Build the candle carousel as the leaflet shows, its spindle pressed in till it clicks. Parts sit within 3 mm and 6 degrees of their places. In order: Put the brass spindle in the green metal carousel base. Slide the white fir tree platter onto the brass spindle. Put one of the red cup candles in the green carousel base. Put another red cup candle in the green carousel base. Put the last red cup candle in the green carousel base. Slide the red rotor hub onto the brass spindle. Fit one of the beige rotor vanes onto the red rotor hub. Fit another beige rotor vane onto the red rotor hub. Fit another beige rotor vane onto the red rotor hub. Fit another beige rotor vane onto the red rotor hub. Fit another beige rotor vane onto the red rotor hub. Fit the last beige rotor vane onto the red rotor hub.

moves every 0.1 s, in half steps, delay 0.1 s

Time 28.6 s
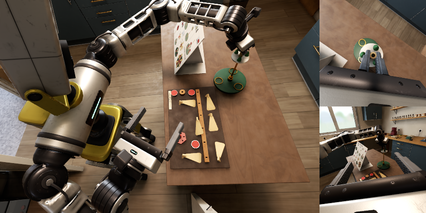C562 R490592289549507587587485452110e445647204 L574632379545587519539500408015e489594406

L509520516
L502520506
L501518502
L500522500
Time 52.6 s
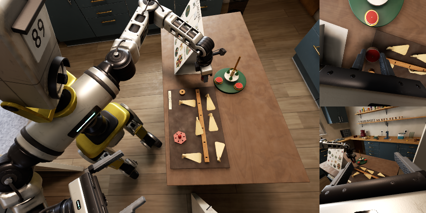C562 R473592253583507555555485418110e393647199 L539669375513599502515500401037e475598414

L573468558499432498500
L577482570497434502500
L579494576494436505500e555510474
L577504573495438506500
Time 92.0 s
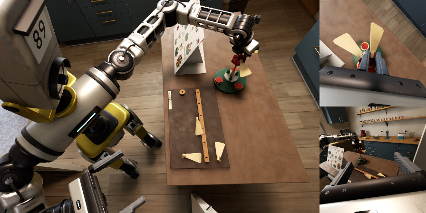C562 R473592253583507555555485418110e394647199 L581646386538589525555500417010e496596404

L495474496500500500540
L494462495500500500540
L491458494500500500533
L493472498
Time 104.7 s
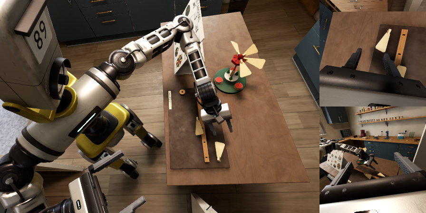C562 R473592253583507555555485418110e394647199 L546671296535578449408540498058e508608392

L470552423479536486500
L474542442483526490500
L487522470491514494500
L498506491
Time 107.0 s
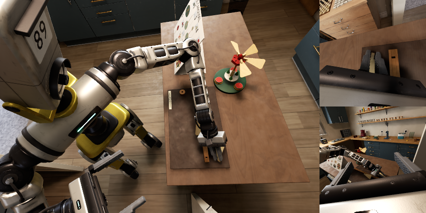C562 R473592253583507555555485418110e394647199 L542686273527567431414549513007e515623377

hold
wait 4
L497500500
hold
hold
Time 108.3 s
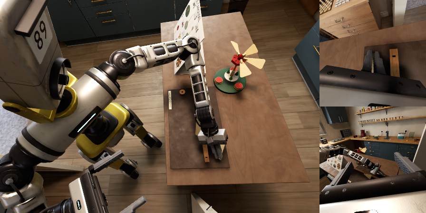C562 R473592253583507555555485418110e394647199 L543682275529568433413547511007e514620379

L528444599522462516500
L527444600522460516500
L525444601524460515500
L526444603522460516500
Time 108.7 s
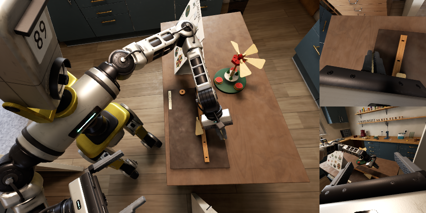C562 R473592253583507555555485418110e394647199 L549669296537581453408537492007e510610389

L526446603518462517500
L526450605515462516500
L526452605511462514500
L526454605507462512500
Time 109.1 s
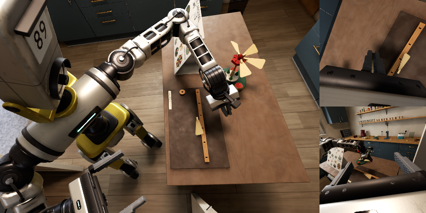C562 R473592253583507555555485418110e394647199 L554657319537590476409529469007e504602397

L526458605501462512500
L528462604497462510500e461482531
L529466606492464509500e457486529
L529472606486466505500e454488529
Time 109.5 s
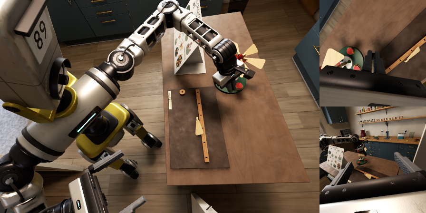C562 R473592253583507555555485418110e394647199 L560648342533593488420521444007e495597404

L529476606482466503500
L530476605480466503500
L530478605477466502500
L530480600478466501500
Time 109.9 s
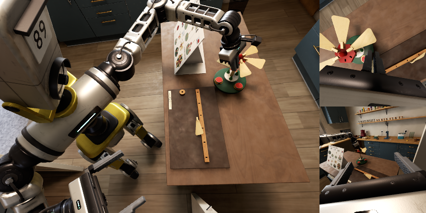C562 R473592253583507555555485418110e394647199 L566642365533593484437509423007e485594410

L522494580483474500500
L515510554490482500500
L507514527496490501500
L503508508
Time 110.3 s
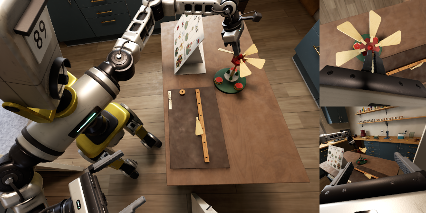C562 R473592253583507555555485418110e394647199 L572640383536591478454497411007e481593412

L500504500
hold
hold
hold
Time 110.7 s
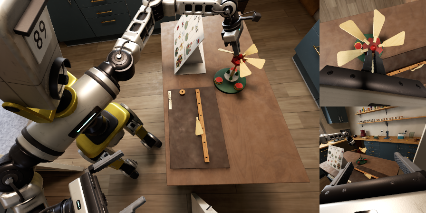C562 R473592253583507555555485418110e394647199 L572642384536591478455497411007e481593412

L500502500502502499500
L500504500
L500504500
L500506500
L500508500
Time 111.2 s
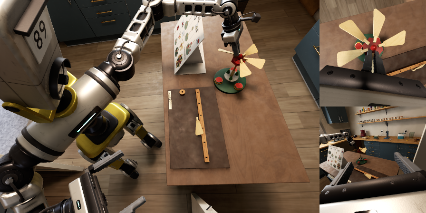C562 R473592253583507555555485418110e394647199 L572642384537591479454498411007e481593412

L500508500
hold
hold
L499500498
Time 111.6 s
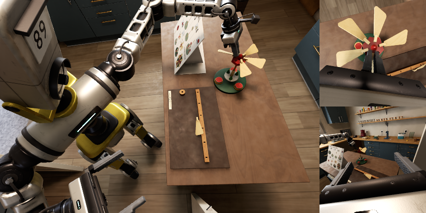C562 R473592253583507555555485418110e394647199 L572644384537591479454498411007e481593412

hold
hold
L500508500500498500500
L500514500
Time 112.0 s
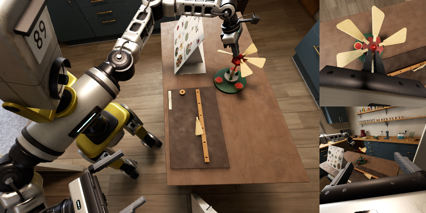C562 R473592253583507555555485418110e394647199 L572644384537591479454498411007e481593412

L500512500
hold
hold
L500502500501500502510
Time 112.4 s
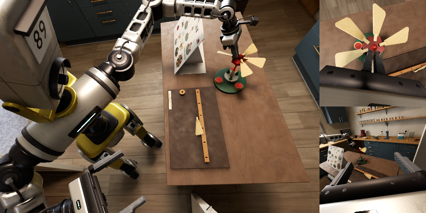C562 R473592253583507555555485418110e394647199 L572646384537590479455498411007e481593412

L500502500501500502504
L498494501
L497480502
L495466504500498500540
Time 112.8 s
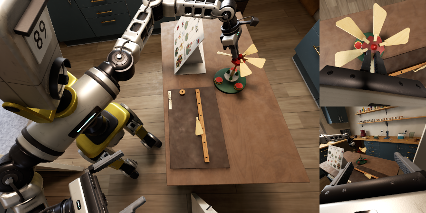C562 R473592253583507555555485418110e394647199 L571645384536591479455498411011e481593412

L494458505500500500540e492504503
L492464503500500500527
L497482502
hold
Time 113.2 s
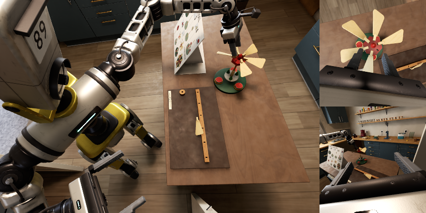C562 R473592253583507555555485418110e394647199 L570637385537591480455498410055e480593412

hold
hold
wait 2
L481508472507510500500
L463516443517520500500
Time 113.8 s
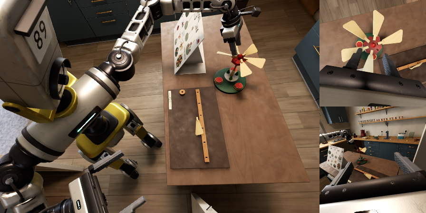C562 R473592253583507555555485418110e394647199 L570637385537591480456498410055e480593412

L448520424524524502500
L440524413528528504503
L436530408531532505500e523502490
L436536408532532506500e541514485
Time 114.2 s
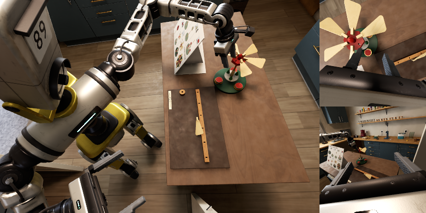C562 R473592253583507555555485418110e394647199 L559641369533594490440512421059e479591412

L439542411533532511500
L441550414534532512500
L442558419535530514500
L444562422536530515500
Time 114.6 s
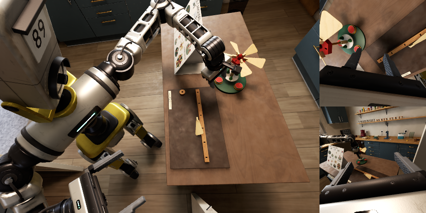C562 R473592253583507555555485418110e393647199 L545651349526596507422525443058e492595406

L444566425537530520500
L445570426538530521500
L447572429540530520500
L449570431537528520500
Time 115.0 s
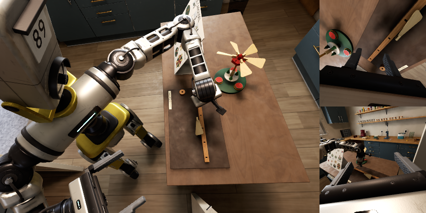C562 R473592253583507555555485418110e394647199 L533665333517594530408526471058e512608387

L455558439530524517500e542542389
L467544452524520512500e531514407
L484522475514512505500e515506449
L494508492e504502485
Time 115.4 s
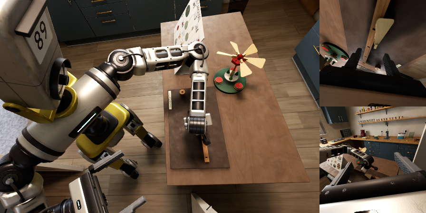C562 R473592253583507555555486418110e394647199 L523678319514586550402519495058e521619363

L500502500498500501500
L500500500
L501502502500500500460
L501514512e500492507
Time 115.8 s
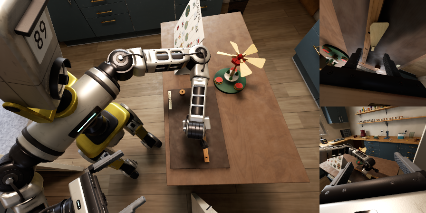C562 R473592253583507555555485418110e394647199 L523680318514585551402518497058e522619361

L502526523501500502460e499488516
L505528524e498494517
L506526518
L503516510500500500473
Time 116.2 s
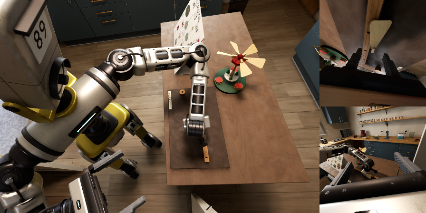C562 R473592253583507555555485418110e394647199 L523684322513585551402517497041e522618363

L501508504
hold
hold
L500500500500500500486
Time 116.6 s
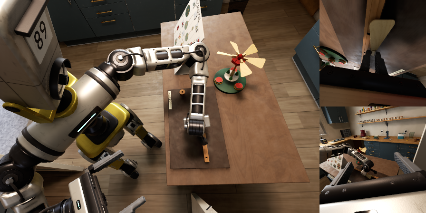C562 R473592253583507555555485418110e394647199 L524686324513585551402517497014e521618364

hold
hold
hold
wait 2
L500480500
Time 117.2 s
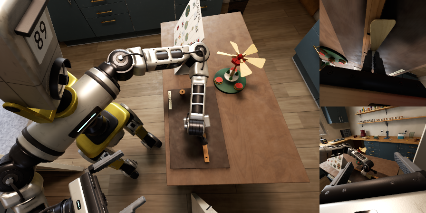C562 R473592253583507555555485418110e394647199 L524686324513585551402517497007e521618364

L502460503497502500500
L519450518490512500500
L535446537486524501500
L548444551480532500500
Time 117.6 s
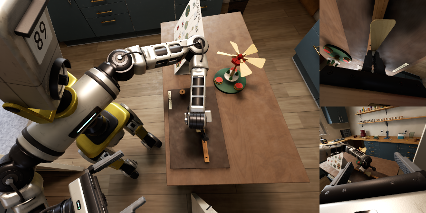C562 R473592253583507555555486418110e394647199 L527678327517587546402517503007e520614369

L557444560474538499500
L559444563474540499500
L559444563480540500500
L561446565486540501500
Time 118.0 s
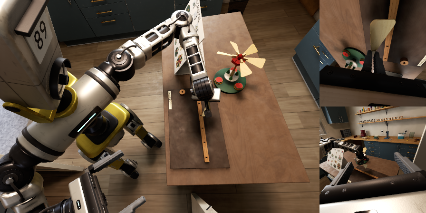C562 R473592254583507555555485418110e394647199 L539665340527594523406520528007e507603393

L560448567491540502500
L560448570498538501500
L559448573507536500500
L559452576516536501500
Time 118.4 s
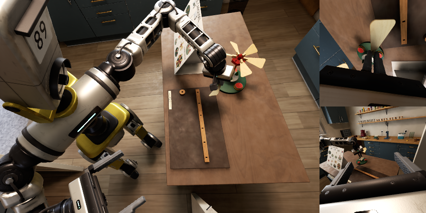C562 R473592253583507555555485418110e394647199 L552653355531595510418521553007e492598406

L560452577523536500500
L561452579526534501500
L559458576527532500500e510508497
L546478558522526499500
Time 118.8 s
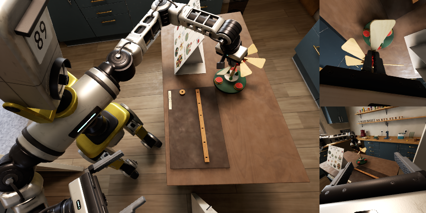C562 R473592253583507555555485418110e394647199 L566642373533593517435510575007e490597407

L531496539514518499500
L516506521509508498500
L505506506
L500504500
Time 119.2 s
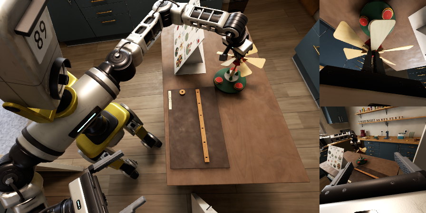C562 R473592253583507555555485418110e394647199 L572641380536591522443503582007e491598407

hold
hold
hold
L500502500501502502500
L502504499504502502500
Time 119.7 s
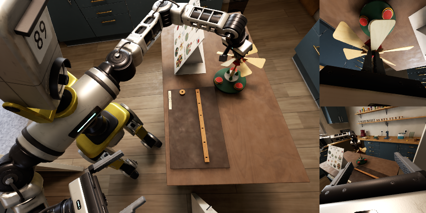C562 R473592253583507555555485418110e394647199 L572642380536591522443503582007e491598407

L502506499504500502500
L502506499
L500508500
L500508500
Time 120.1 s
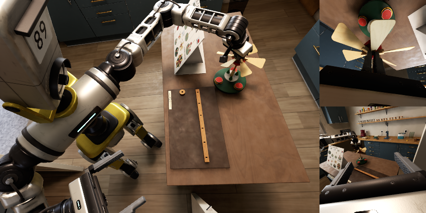C562 R473592253583507555555485418110e394647199 L572643380535591524444500583007e492598406

hold
L500502500
hold
hold
L500508500502502499500
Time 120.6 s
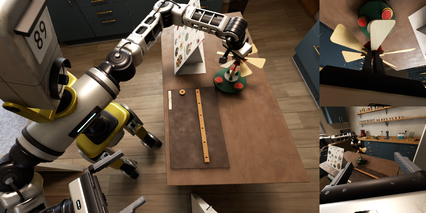C562 R473592253583507555555485418110e394647199 L572644380535591524444500583007e492598406

L500514500505502496500
L500510500
L499504498
hold
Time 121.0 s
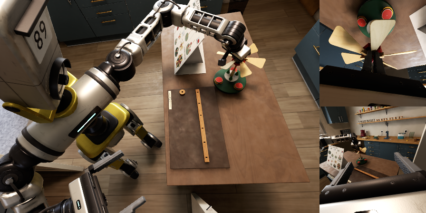C562 R473592253583507555555485418110e394647199 L572646380537589525445500583007e492598406

hold
L500500500500500500510
L500500500500500500504
L498500501
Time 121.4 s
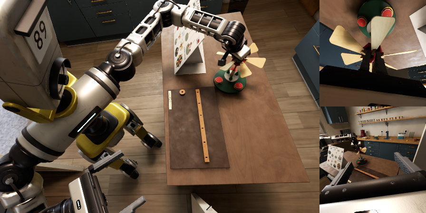C562 R473592253583507555555485418110e394647199 L572646380537589525445500583017e492598406

L497490500
L495474496500500500540
L494460495500500500540
L492458496500500500533
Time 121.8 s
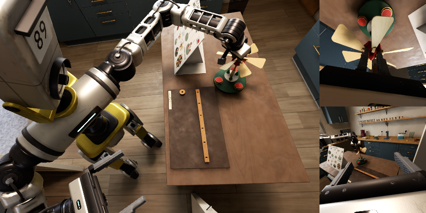C562 R473592253583507555555485418110e394647199 L571642379537589525445500583038e492598407

L495474496
hold
hold
hold
L500500500
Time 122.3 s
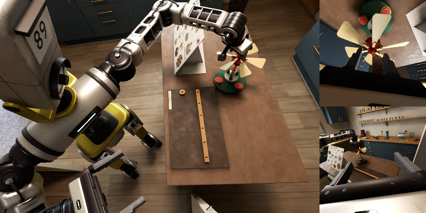C562 R473592253583507555555485418110e394647199 L570638379537589525445500583055e492598407

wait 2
L509496506493500510484
L518496511484502522472
L522510513478504531500
L524526515477504532500
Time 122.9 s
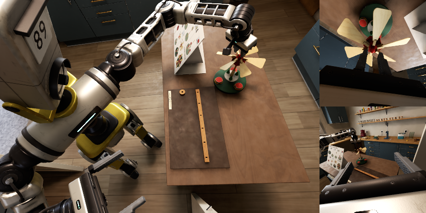C562 R473592253583507555555485418110e394647199 L573637380527595517445500584027e494598405

L514534509484502522500
L504532505494500509500
L500520503
L500510500500500500485
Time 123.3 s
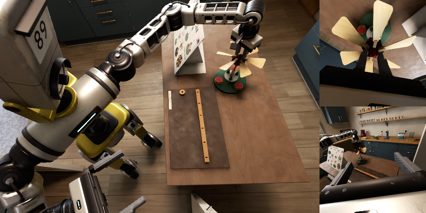C562 R473592253583507555555485418110e394647199 L575644382513599508446501584027e500599400

hold
hold
hold
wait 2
L500500500500500503500
